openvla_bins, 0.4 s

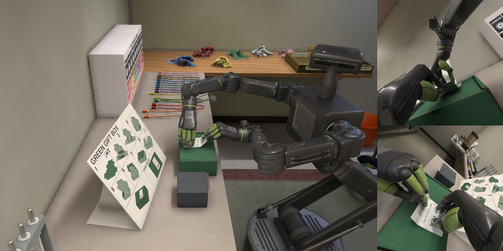R 12 68 1345, -2 88 48, -4 48 -88, 22, tips 15 28 124, 21 65 125, 4 67 125, -13 67 122, -27 69 109. L 75 54 1343, -86 46 23, 51 69 52, 0, tips 14 -40 125, 16 -54 125, 6 -45 64, -10 -42 58, -22 -41 52. Base. Camera 804, 2 -87 -49

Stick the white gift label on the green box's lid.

128 128 128 128 128 128 42 128 130 128 128 126 128 128 127 128 128 128 128 128 128 128 128 126 127 128 128 128 39 128 142 128 127 119 128 128 130 132 128 130 131 128 129 130 128 128 128
